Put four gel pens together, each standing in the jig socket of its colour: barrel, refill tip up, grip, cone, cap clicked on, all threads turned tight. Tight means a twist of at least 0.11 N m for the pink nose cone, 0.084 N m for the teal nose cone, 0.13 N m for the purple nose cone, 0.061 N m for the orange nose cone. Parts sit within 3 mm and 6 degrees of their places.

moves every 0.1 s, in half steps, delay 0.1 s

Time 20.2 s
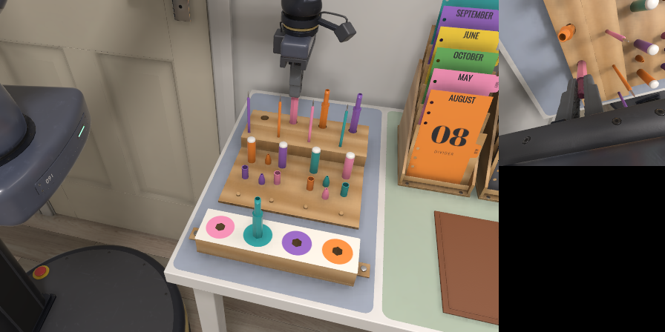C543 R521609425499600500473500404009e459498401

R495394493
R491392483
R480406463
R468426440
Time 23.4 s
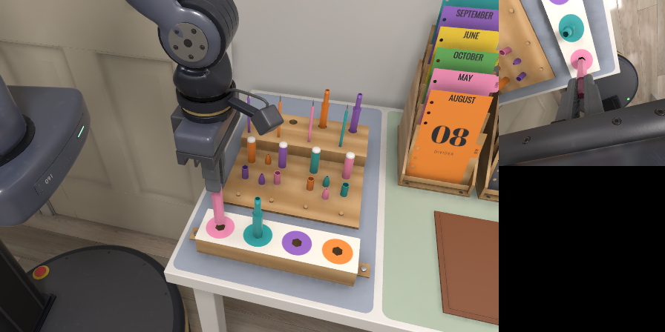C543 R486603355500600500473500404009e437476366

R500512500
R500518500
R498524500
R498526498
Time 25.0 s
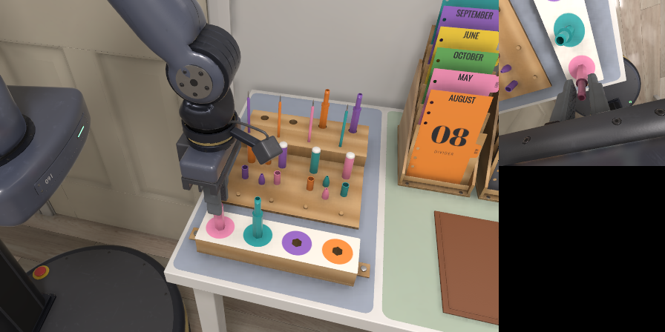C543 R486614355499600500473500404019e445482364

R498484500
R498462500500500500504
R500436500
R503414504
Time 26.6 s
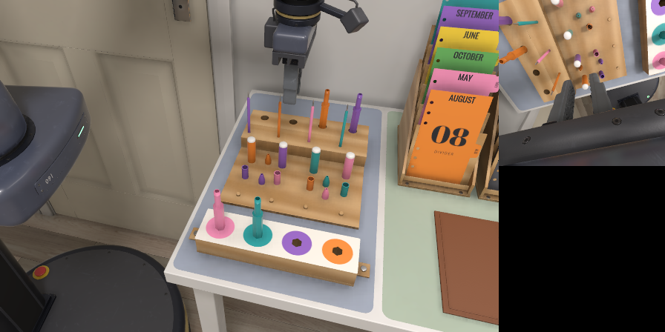C543 R517593396499600500473499404023e449484384

R559514576
R556516572
R546516561
R539518553
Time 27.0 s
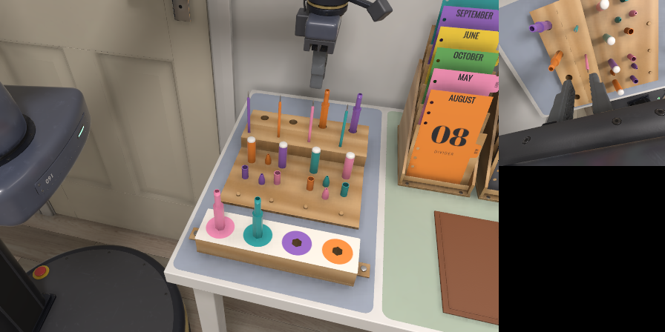C543 R530597413499600500473499404023e459495393

R528520538
R519524527
R510520513
R502516502
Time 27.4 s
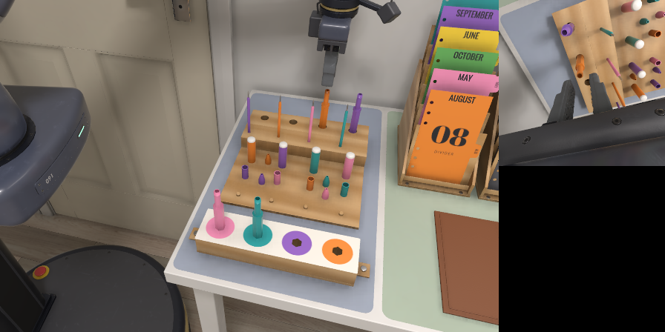C543 R536601421499600500473499404023e464503398

R498508498
hold
hold
hold
hold
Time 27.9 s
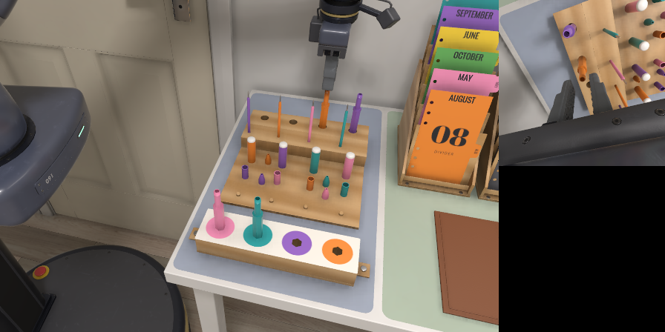C543 R536604421499600500473500404023e465505398

hold
R495496497
hold
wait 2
R498512498
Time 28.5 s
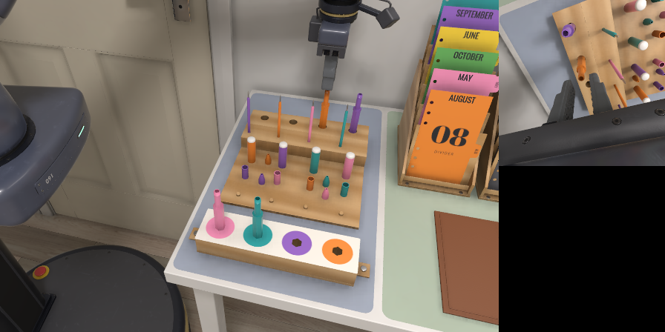C543 R536603421499600500473500404023e465505398

R498528498
R500538498500498500500
R500538498
R498530498
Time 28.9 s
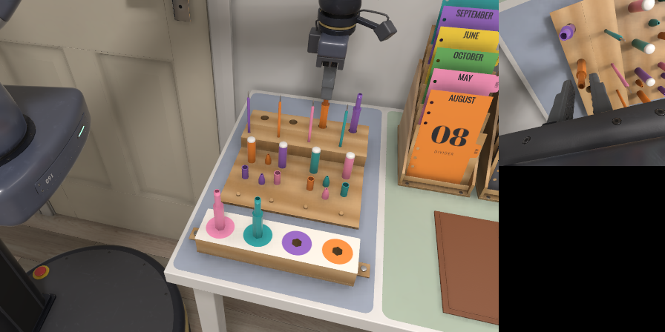C543 R536610421499600500474500403023e467507399

R498518498
R498510498
R498502498
hold
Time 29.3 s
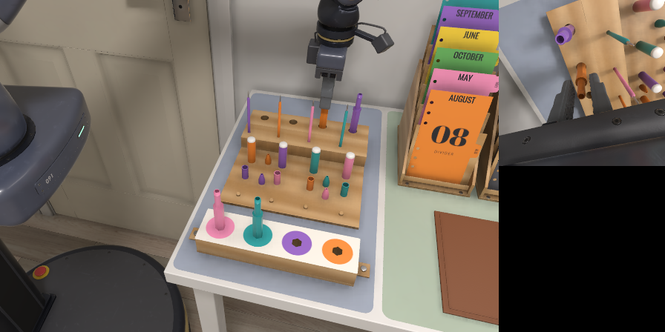C543 R536614421499600500474500403023e468510399

R498496498502500498485
hold
R498498498500500500500
hold
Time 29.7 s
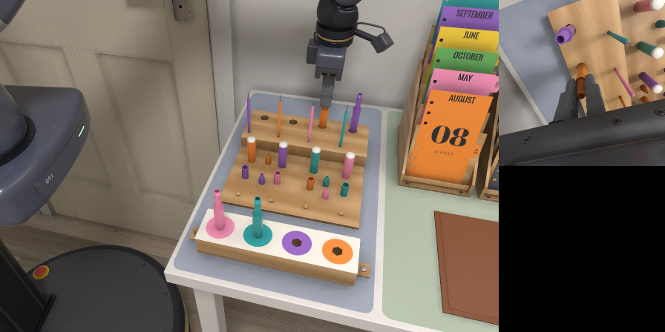C543 R536614421500600501474500403009e468509399

hold
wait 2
R498482498
R498462498
R498436498
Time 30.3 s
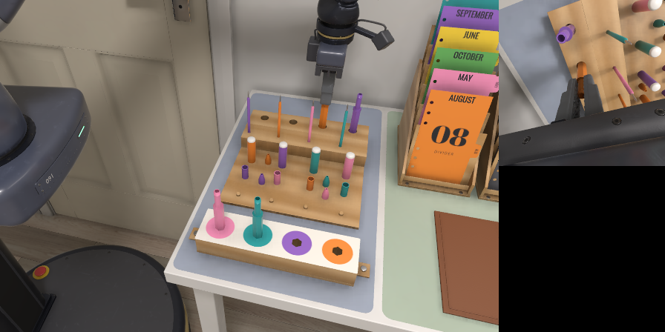C543 R536611421499600500474500403009e468509399

R497416494
R497406480
R496410460
R494434434
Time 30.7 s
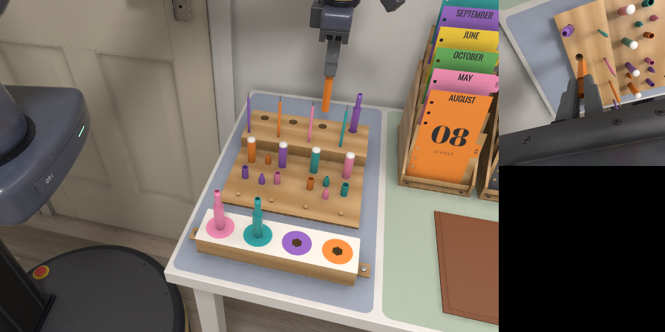C543 R536594418500600500474500403009e463501397

R492462412
R490488402
R490506402
R490516400
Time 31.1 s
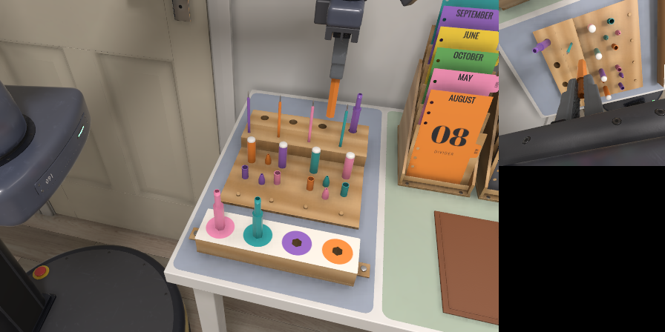C543 R535587400499600501474501403009e459494388

R492518398
R492518400
R490518400
R490518398
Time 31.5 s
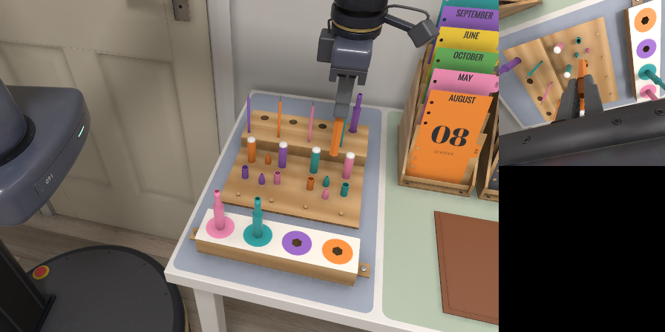C543 R534591381499600501474501403009e459493378

R490518400
R491520406
R492520410
R494518422
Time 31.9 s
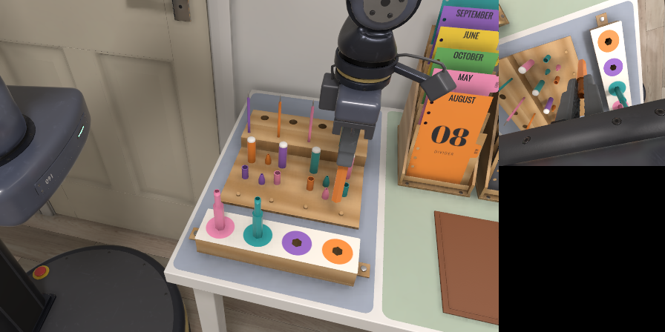C543 R532596357499600501474501403009e460494367

R494520436
R494524452
R495524468
R497522484
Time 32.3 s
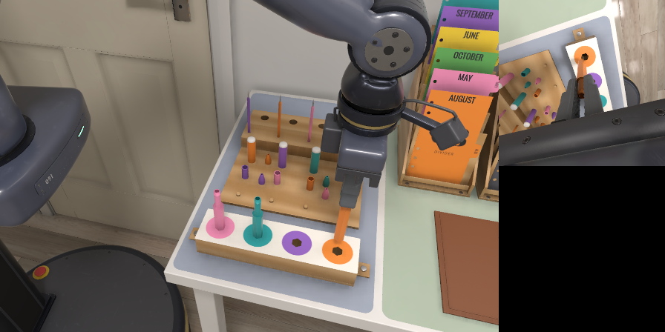C543 R531601344499600501474501403009e461497360

R499516496
R498506500
hold
hold
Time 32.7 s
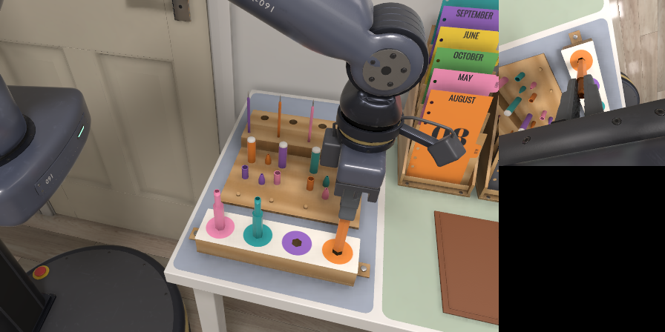C543 R531604343499600501474500403009e462499359

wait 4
R498500502
hold
hold
hold
R498502500
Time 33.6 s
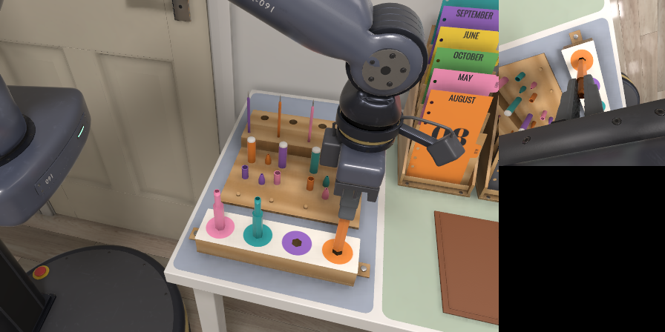C543 R531604343499600500474500403009e462499359

R498506500
R498510498
R498514498
R498518500
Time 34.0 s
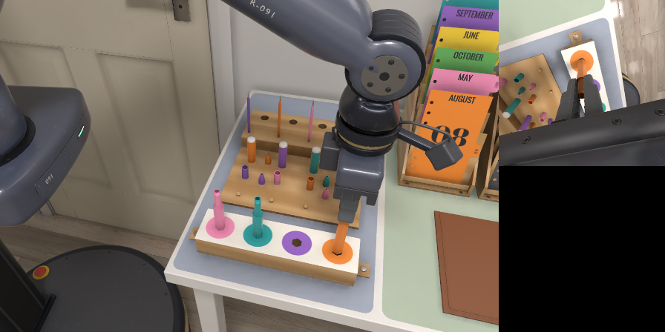C543 R531606343499600501474500403009e463500359

R498522500
R498524500
R498522500
R498518500
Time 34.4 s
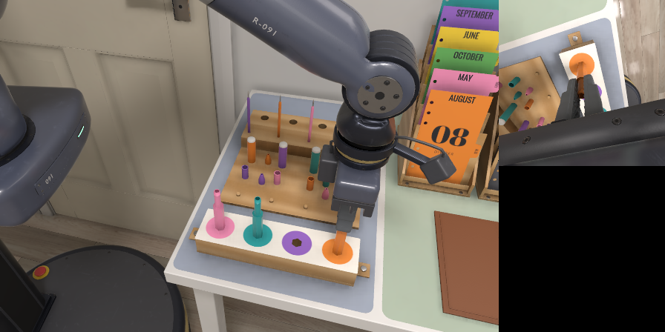C543 R531612343499600501474500403009e465502358

R498512498500500500510
hold
hold
hold
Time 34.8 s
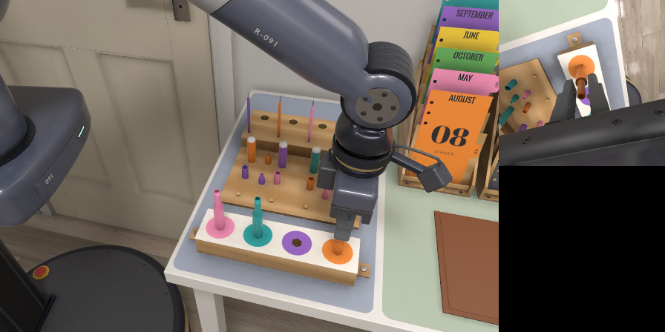C543 R531614343499600500474500403019e466504358

hold
hold
hold
R498484500
R498464500500500500504
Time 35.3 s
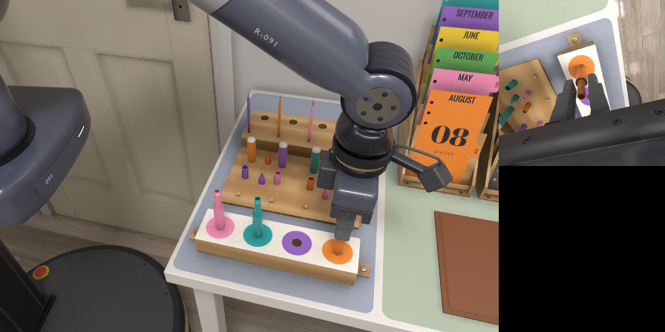C543 R531614343499600500474500403019e466504358

R498436502
R499418506
R503408522
R511416541
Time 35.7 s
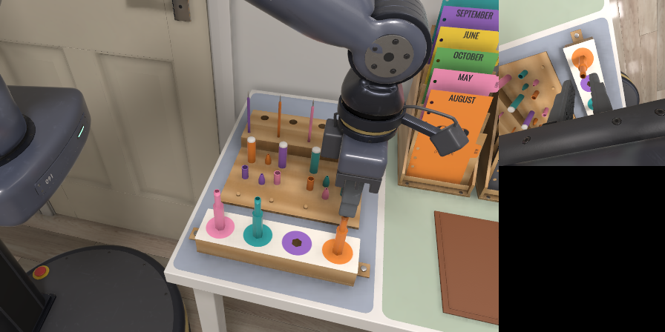C543 R531599344499600500474500404023e461498359

R518438564
R519462582
R523484592
R525500593
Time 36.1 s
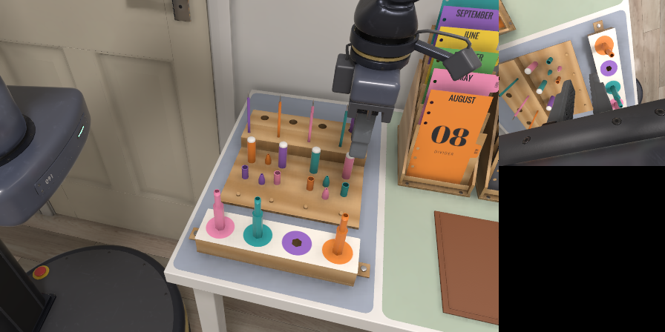C543 R535588359499600500474500403023e459493367

R525508595
R523510596
R524510597
R523510596
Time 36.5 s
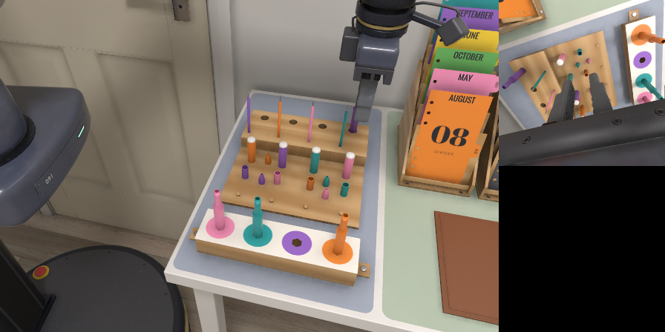C543 R541589380499600500474500403023e463497376

R523510592
R525512593
R522514588
R521518584
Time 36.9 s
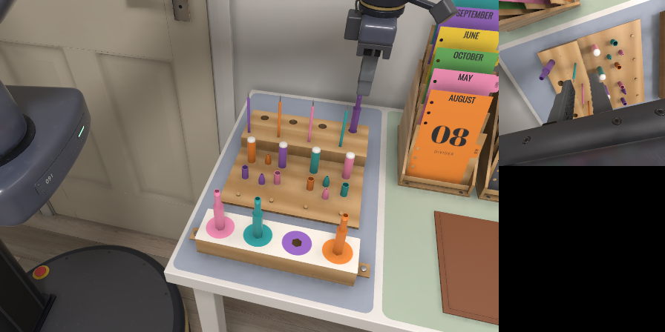C543 R547592401499600500474500403023e468505387

R517524570
R513528555
R508530535
R505532519
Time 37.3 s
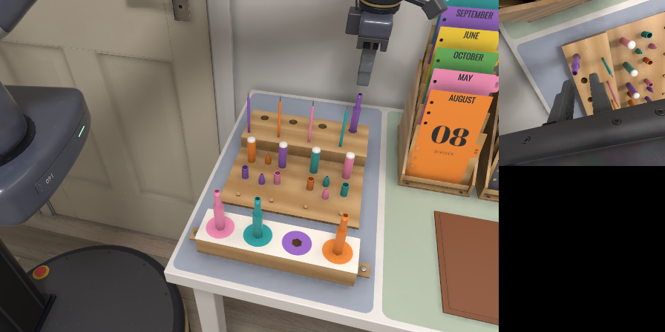C543 R551598415499600500474500403023e472514395

R501526506
R498518500
hold
hold
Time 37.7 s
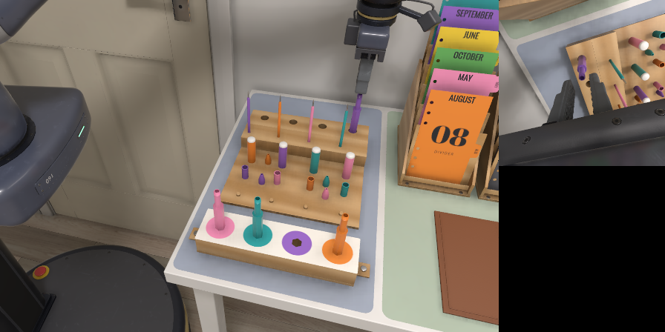C543 R551604417499600500474500403023e473518397

hold
hold
hold
R499498496
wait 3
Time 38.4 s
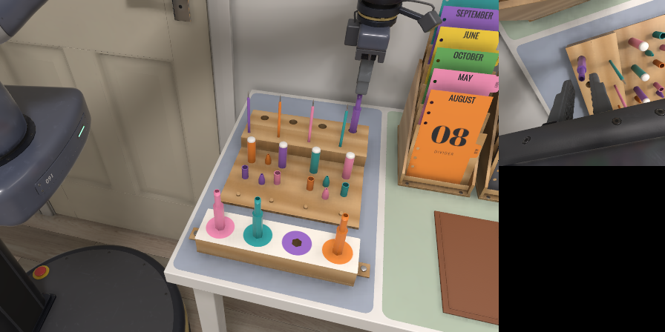C543 R551604417499600500474500403023e474519396

R498512498
R498528498
R498538498
R498538498
R498530498
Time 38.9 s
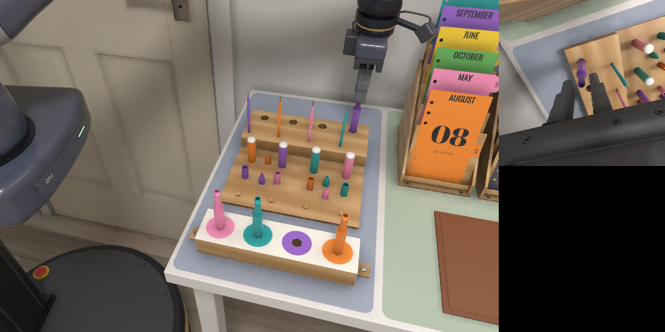C543 R551609417499600500474500403023e475521397

R498520498
hold
R498500498
R498498498500500498485
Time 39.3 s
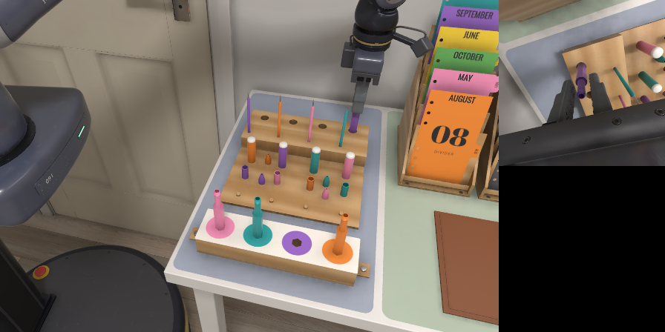C543 R551614417499600500474500403023e475523397

hold
hold
hold
hold
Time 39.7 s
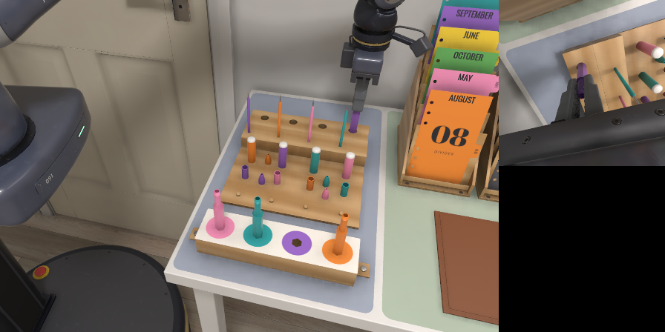C543 R551614417500600500474500403009e475523397

hold
R498480498
R498456498
R498426498
R498408498
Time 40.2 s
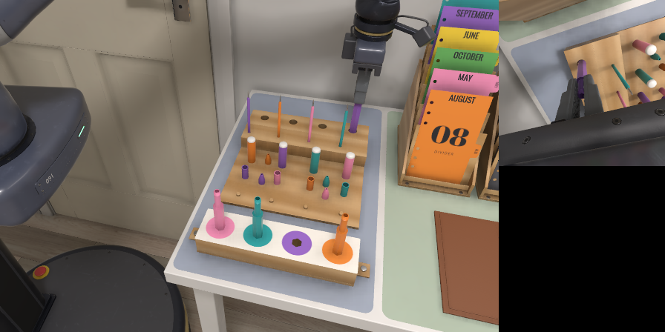C543 R551608417500600500474500403009e474521397

R500394498
R497394496
R492392489
R486402476
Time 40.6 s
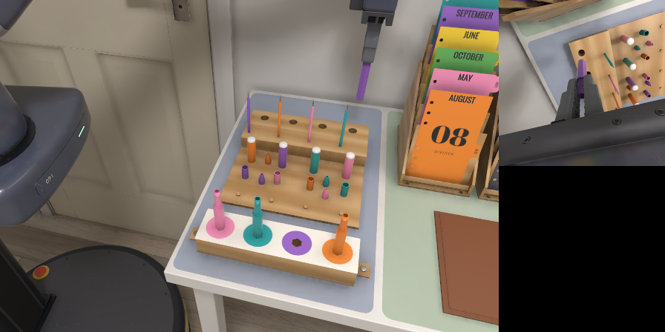C543 R551585417500600500474500403009e471512396

R473426448
R459462421
R453498408
R451524407
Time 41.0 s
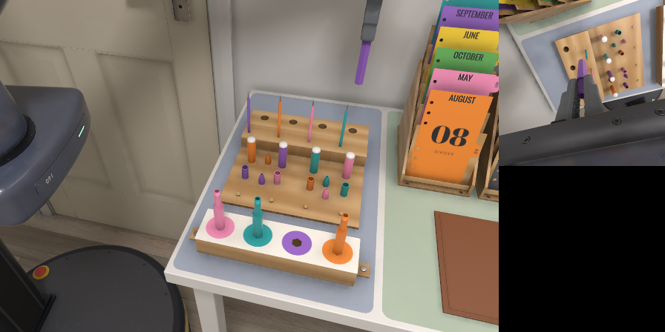C543 R545573404500600500474500403009e464500390

R451538409
R453540408
R453540410
R454540412
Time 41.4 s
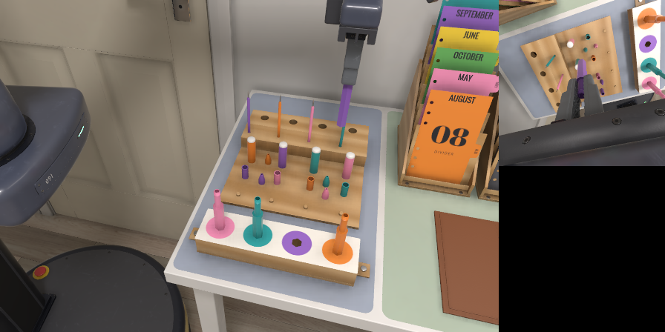C543 R535581384500600500474500403009e457491380

R454540412
R454540412
R454540412
R456538416500500500500
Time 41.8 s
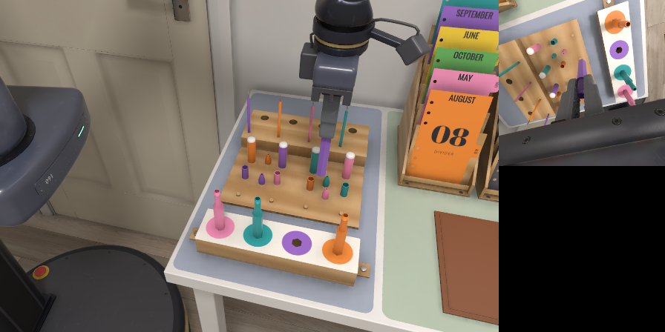C543 R525591365500600500474500403009e453487371

R462536427
R468538438
R477534455
R483532468
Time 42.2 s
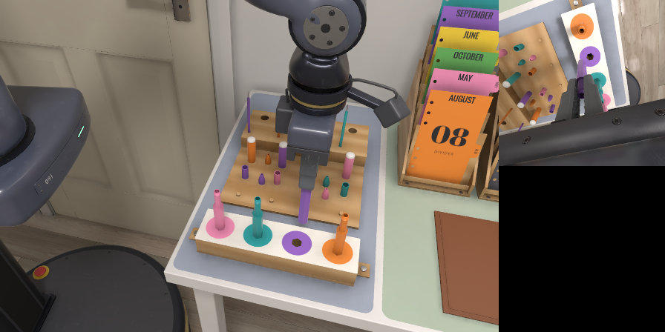C543 R518599350500600501474501403009e452487364

R490526485
R495518497
R498508500
hold
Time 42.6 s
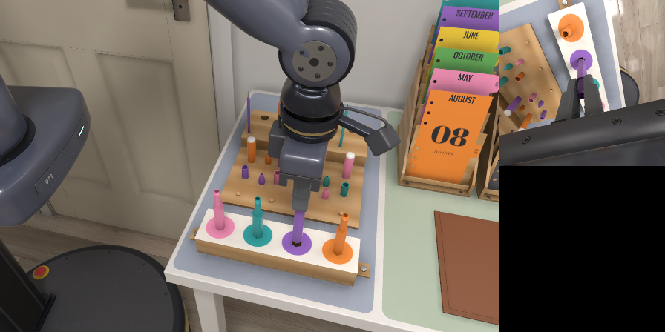C543 R516604347500600501474501403009e454489361

R500498500
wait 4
R498500502
hold
hold
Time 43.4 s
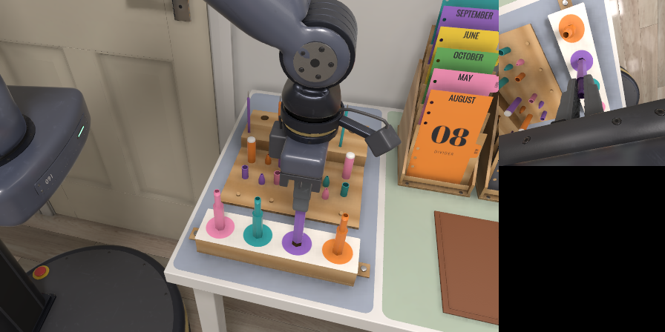C543 R516605347500600500474500403009e454490361

hold
R498500500
R498504500
R498510498
R498516498
R498520500
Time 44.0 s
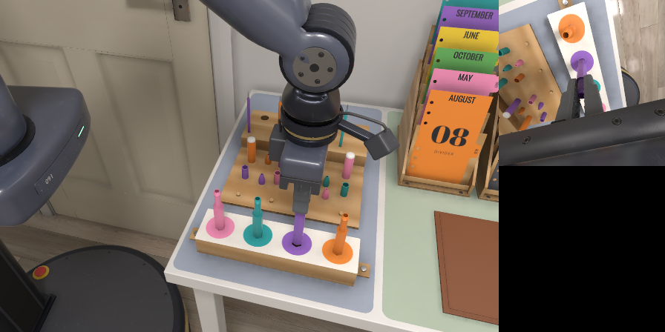C543 R516606347500600500474500403009e455490361

R498524500
R498524500
R498522500
R498518500
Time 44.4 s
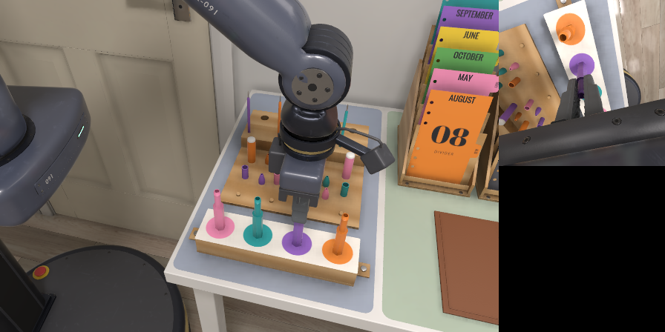C543 R516612347500600500474500403009e457493360

R498512498500500500510
R498506498
hold
R498498500
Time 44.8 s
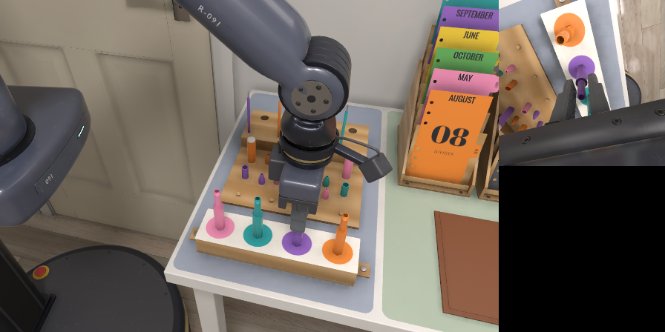C543 R516614347500600500474500403019e459494360

hold
hold
hold
hold
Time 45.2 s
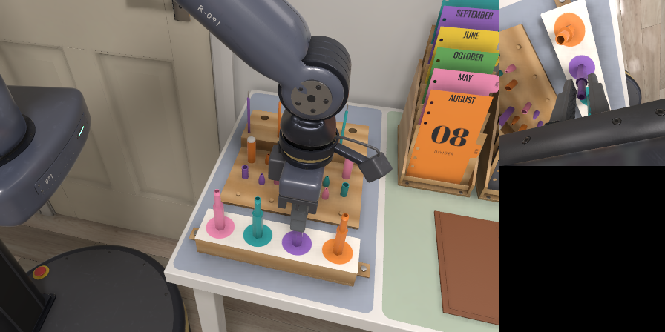C543 R516614347500600500474500403019e459494360

R498482500
R498462500
R498434502
R497414507
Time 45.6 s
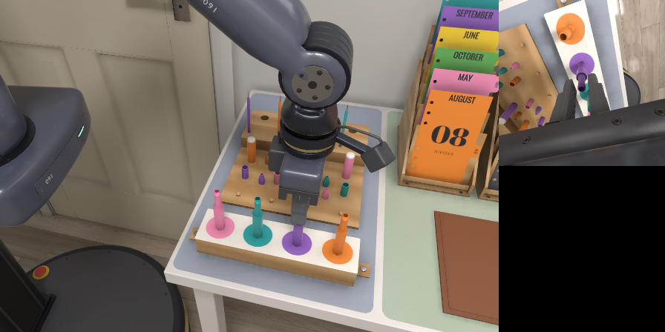C543 R516609347500600500474500403019e457492360

R492408526
R485416547
R479440570
R476468589
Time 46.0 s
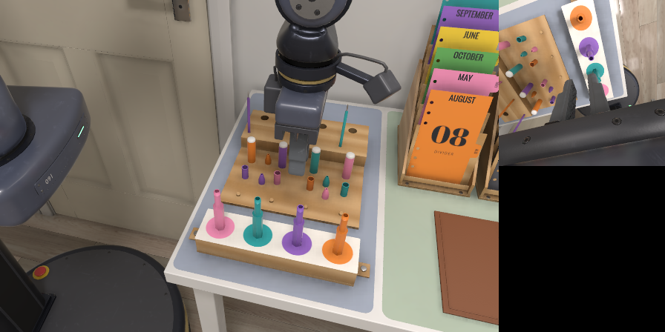C543 R514590354500600500474500403019e447483365

R473492597
R473506597
R473512599
R475512597
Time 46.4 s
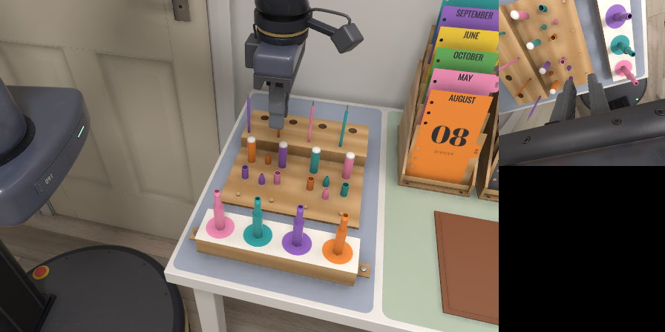C543 R508589376500600500474500403019e442479374

R473512599
R473512599
R474514593
R474516589
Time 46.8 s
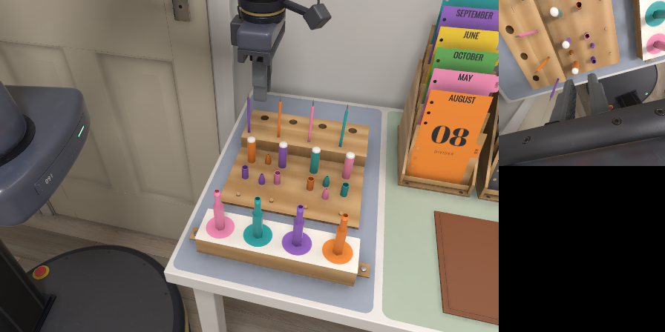C543 R503592397500600500474500403019e440478384

R478516578
R482518566
R486520549
R491522532
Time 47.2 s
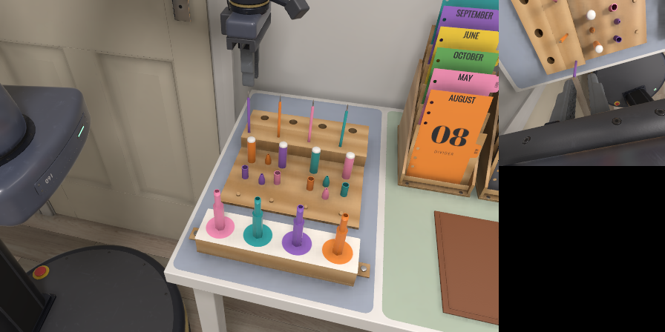C543 R498596414499600500474500403019e440479392

R494522515
R497518505
hold
hold
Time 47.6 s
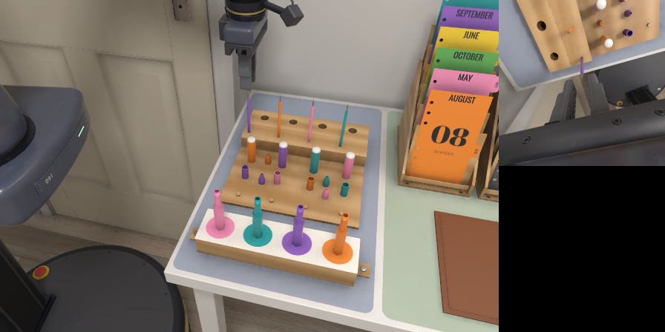C543 R497600417499600500474500404019e442481395

hold
hold
hold
R499500496
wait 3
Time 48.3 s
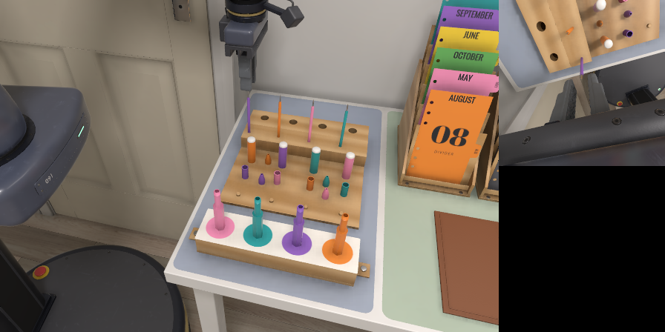C543 R498601417500600500474500403019e442481395

R498510498
R498522498
R500530498
R500532498
R498526498
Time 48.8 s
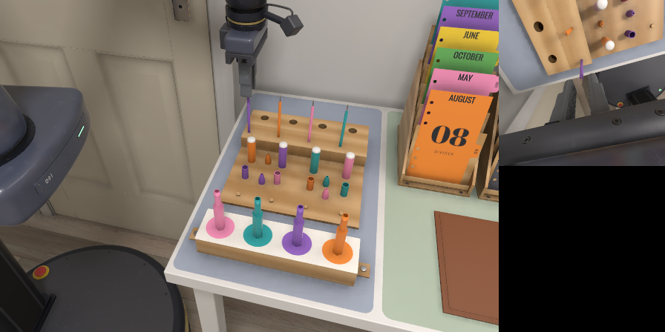C543 R498605417499600500474500403019e445483396

R498516500
R498506498
hold
hold
